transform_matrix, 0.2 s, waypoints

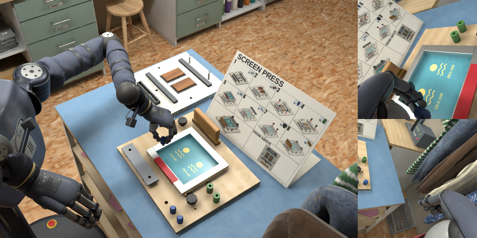R 362 -201 1199, 0 0 -100, 100 0 0, 96, tips 15 -12 123, 21 106 124, 4 106 125, -13 107 122, -28 104 102. L 481 236 955, 0 -1 -100, -99 -13 0, 13, tips 15 -31 124, 24 -59 126, 6 -60 125, -10 -43 57, -22 -41 52. Base. Camera 659 -585 1933, -10 68 -72, 99 15 0
right matrix: 0.000 1.000 -0.001 0.362 1.000 0.000 0.001 -0.201 0.001 -0.001 -1.000 1.199; gripper: 0.096; thumb: 0.015 -0.012 0.123; index: 0.021 0.106 0.124; middle: 0.004 0.106 0.125; ring: -0.013 0.107 0.122; little: -0.028 0.104 0.102
left matrix: 0.127 -0.992 0.004 0.481 -0.992 -0.127 -0.006 0.236 0.006 -0.003 -1.000 0.955; gripper: 0.013; thumb: 0.015 -0.031 0.124; index: 0.024 -0.059 0.126; middle: 0.006 -0.060 0.125; ring: -0.010 -0.043 0.057; little: -0.022 -0.041 0.052
base: 0.000 0.000 0.000

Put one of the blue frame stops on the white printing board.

right matrix: 0.000 1.000 0.000 0.362 1.000 0.000 0.000 -0.201 0.000 0.000 -1.000 1.199
left matrix: 0.127 -0.992 0.003 0.469 -0.992 -0.127 -0.005 0.288 0.005 -0.002 -1.000 0.958; gripper: 0.000; thumb: 0.016 -0.039 0.122; index: 0.023 -0.054 0.124; middle: 0.006 -0.056 0.123; ring: -0.010 -0.043 0.056; little: -0.021 -0.041 0.051
